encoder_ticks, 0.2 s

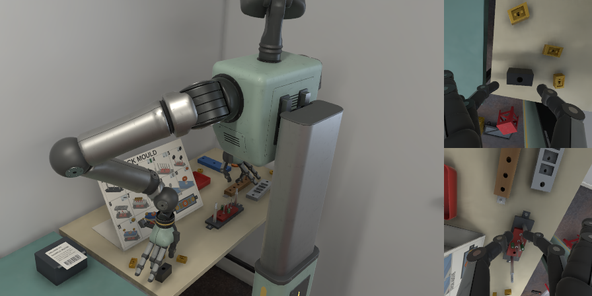R joints 81 47 -124 120 -61 -22 -48, 330 -245 126, -7 -4 -100, -88 -46 8, 15, tips 0 -18 145, 23 102 130, 0 16 146, -23 99 132. L joints 58 57 -124 128 -45 -49 -109, 190 253 70, -1 2 -100, 23 -97 -3, 66, tips 0 43 145, 23 -102 129, 0 -41 147, -23 -98 133. Torso joints 925. Base. Camera -629 968 1018, 58 -68 -44, -73 -68 8
2971,2585,641,3418,1359,1799,1497,15,0,-18,145,23,102,130,0,16,146,-23,99,132,2709,2692,633,3510,1532,1486,805,66,0,43,145,23,-102,129,0,-41,147,-23,-98,133,925,0,0,2048

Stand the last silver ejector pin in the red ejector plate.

2985,2675,640,3358,1382,1845,1407,16,0,-17,145,23,103,129,0,16,146,-23,102,129,2709,2694,632,3511,1534,1486,804,67,0,44,145,23,-102,129,0,-41,147,-23,-102,129,925,0,0,2048
